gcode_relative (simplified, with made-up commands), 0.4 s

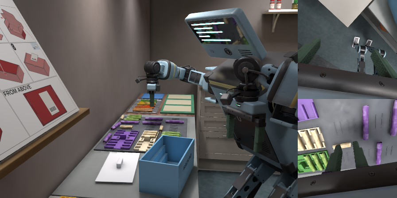R 345 -486 152, 0 0 -100, -45 -89 0, 25. L 401 358 229, 0 -1 -100, 0 -100 1, 110. Base. Camera 940 996 519, -35 -91 -21, -93 36 0

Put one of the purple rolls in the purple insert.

T1 G91 G1 X-22.0 Y-52.6 Z-46.5 A-0.1 B-0.1 C-3.6 S24.6
